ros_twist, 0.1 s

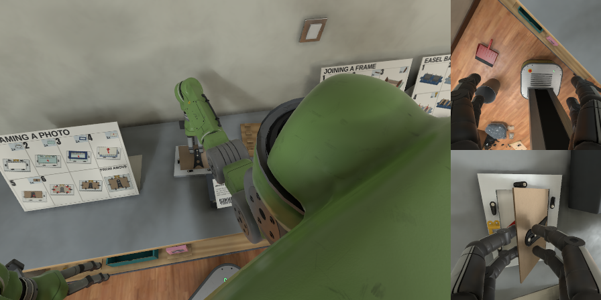R 515 -366 80, -16 15 -98, -71 67 22, 17, tips 18 -16 147, 18 16 147, -18 17 146, -18 -15 147. L 346 176 205, 0 0 -100, 0 -100 0, 126, tips 18 74 147, 18 -74 147, -18 -74 147, -18 74 147. Base. Head -48 55. Camera 81 -55 804, 38 -43 -82, -75 -67 0

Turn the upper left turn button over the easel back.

right_twist: {linear: {x: 0.027, y: -0.017, z: -0.076}, angular: {x: 0.00, y: 0.00, z: 0.00}}
right_gripper: {position: 0.040}
right_thumb: {thumb_x: 0.000, thumb_y: 0.000, thumb_z: 0.000}
right_index: {index_x: 0.000, index_y: 0.000, index_z: 0.000}
right_middle: {middle_x: 0.000, middle_y: -0.017, middle_z: 0.000}
right_ring: {ring_x: 0.000, ring_y: 0.000, ring_z: 0.000}
left_twist: {linear: {x: 0.000, y: 0.000, z: 0.000}, angular: {x: 0.00, y: 0.00, z: 0.00}}
left_gripper: {position: 0.126}
left_thumb: {thumb_x: 0.000, thumb_y: 0.000, thumb_z: 0.000}
left_index: {index_x: 0.000, index_y: 0.000, index_z: 0.000}
left_middle: {middle_x: 0.000, middle_y: 0.000, middle_z: 0.000}
left_ring: {ring_x: 0.000, ring_y: 0.000, ring_z: 0.000}
cmd_vel: {linear: {x: 0.000, y: 0.000}, angular: {z: 0.00}}
head: {pan: 0.00, tilt: 0.00}
